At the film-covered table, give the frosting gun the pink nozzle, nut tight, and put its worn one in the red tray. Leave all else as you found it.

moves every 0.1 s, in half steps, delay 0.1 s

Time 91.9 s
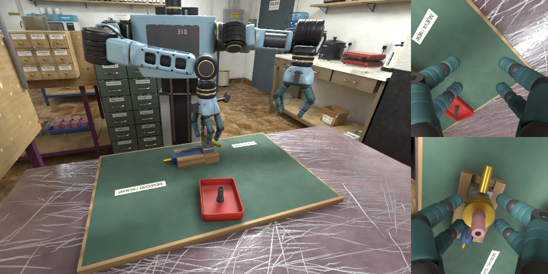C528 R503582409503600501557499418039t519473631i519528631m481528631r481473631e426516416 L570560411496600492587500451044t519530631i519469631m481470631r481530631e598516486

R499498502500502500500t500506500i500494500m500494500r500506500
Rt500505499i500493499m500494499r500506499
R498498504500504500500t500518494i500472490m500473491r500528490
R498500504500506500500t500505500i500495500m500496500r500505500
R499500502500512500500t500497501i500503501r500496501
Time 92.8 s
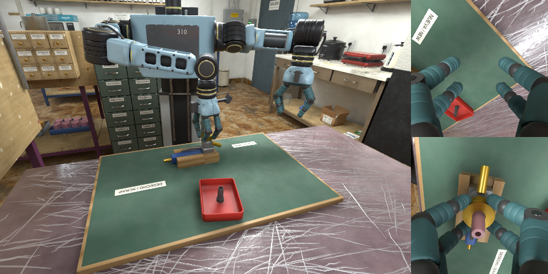C528 R503583409503600502535501406013t520486628i519514629m481514629r481484629e427516416 L570560410496600493587500451044t519530631i519469631m481470631r481530631e598516486

R498496504504640502500t497531479m500455458r500548455
R498496504504644502500
R498496504504644502500
R498496504504644502500
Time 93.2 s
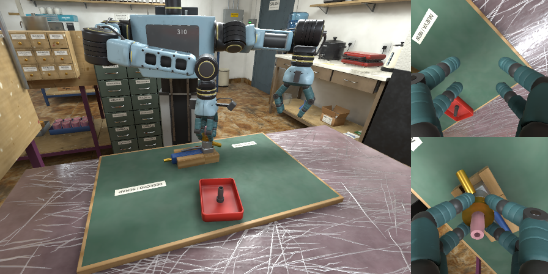C528 R503583409502600502454503411010t521487627i519514629m481513628r481484629e427516416 L570560410496600492587500451044t519530631i519469631m481470631r481530631e598516486

R499496502504644502500
R499496502504644502500
R499496502504644502500
R499496502504644502500
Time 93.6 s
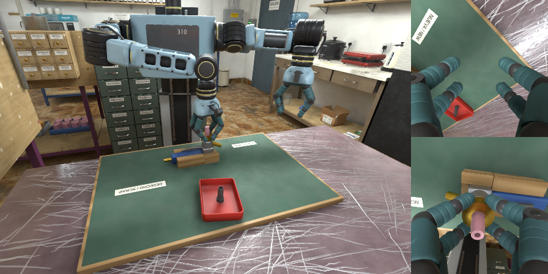C528 R503583409503600502403503477010t521487627i519514629m481513628r481485629e426516416 L570560411496600492587500451044t519530631i519469631m481470631r481530631e598516486

R499496502504644502500
R499496502504644502500
R499496502504638502500
R499498502502616501500
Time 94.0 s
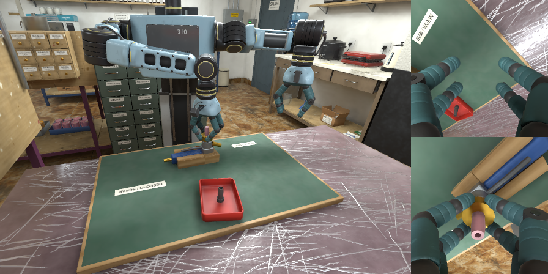C528 R503583409503600502419501559010t521487627i519514629m481513628r481485629e426516416 L570560411496600492587500451044t519530631i519469631m481470631r481530631e598516486

R499498502502592501500
R499496502502574501500
R499496502502566501500t496530480i501454455m501455458r501548454
R499496502502564501500
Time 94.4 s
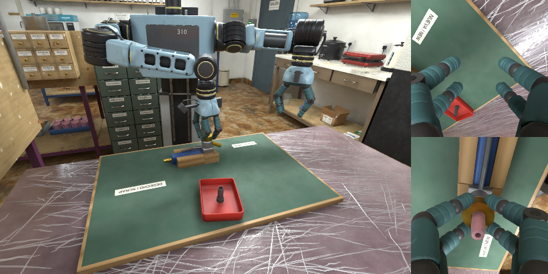C528 R503583409503600502463499593010t521487627i519514629m481513628r481485629e426516416 L570560411496600492587500451044t519530631i519469631m481470631r481530631e598516486

R499496502502564501500
R499496502502564501500i501454455m501455457r501548454
R499496502502564501500
R499496502502564501500i501454455m501455457r501548454
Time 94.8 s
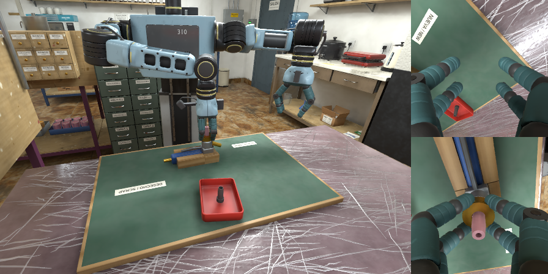C528 R503583409503600502501498600011t521487628i519514629m481513629r481485629e426516416 L570560411496600492587500451044t519530631i519469631m481470631r481530631e598516486

R497496501502564501500i501454455m501455457r501548454
R497496501502564501500i501454455m501455457r501547454
R497496501502564501500i501453455m501455457r501547454
R498498504500494500500t497530480i501453455m501455457r501547454
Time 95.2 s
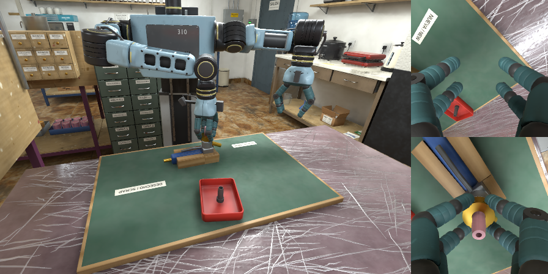C528 R503583409504600502537496593011t520487628i519514629m481513629r481485629e426516416 L570560411495600492587500451044t519530631i519469631m481470631r481530631e598516486

Ri501453455m502455457r501547454
Ri502453455m502455457r501547454
R497498501i502453455m502455458r502547454
Ri502453455m502456458r502548454
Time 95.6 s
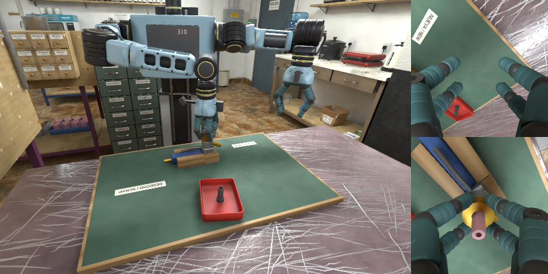C528 R503583409503600503531497595011t521487628i519514629m481512628r481485629e426517416 L570560411496600492587500451044t519530631i519469631m481470631r481530631e598516486

Rt497526485i502458467m502461469r502543466
Rt499510496i501481491m501482491r501520491
R497496501t500499500i500501500m500501500r500499500
Rt499497500i500502500m500503500r500497500
R497494501t499495500i500503500m500504500r500496500
R497478501t498482502i500517501m500518501r500484501
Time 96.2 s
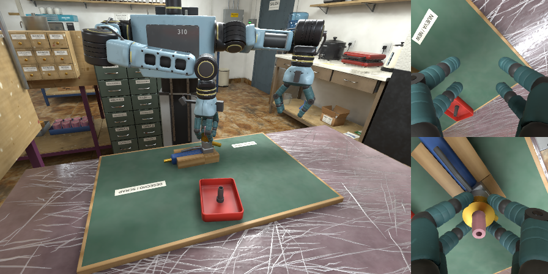C528 R503583409503600503530497595018t522484628i519518630m481517629r481481630e426516416 L570560411496600492587500451044t519530631i519469631m481470631r481530631e598516486

R497458501t498469502i500529500m500530501r500472500
R495426502t498474501i500528499r500477500
R489400499t498488501i500514500m500514500r500487500
R471390486t499499500i500503500m500503500r500497500
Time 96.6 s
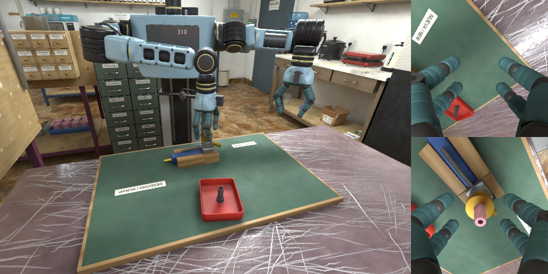C528 R503574409504600502530497595072t519456630i519544630m481543631r481458631e425511416 L570560410495600492587500451044t519530631i519469631m481470631r481530631e598516486

R452396471i500498501
R443420467t500501500
R448446470
R467472482
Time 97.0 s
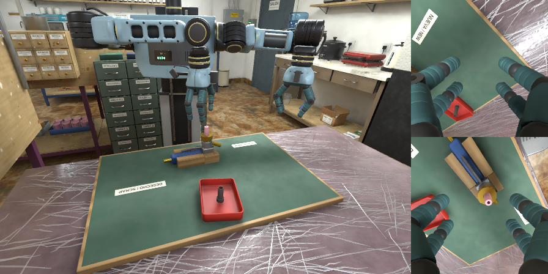C528 R496558404504600502530497595071t519457631i519543631m481543631r481457631e417505415 L570560411495600492587500451044t519530631i519469631m481470631r481530631e598516486

R483488493
hold
hold
hold
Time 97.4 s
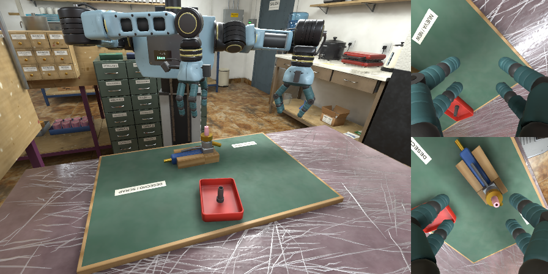C528 R493555402504600502530497595070t519457631i519543631m481543631r481457631e416504415 L570560411495600492587500451044t519530631i519469631m481470631r481530631e598516486

hold
hold
hold
hold
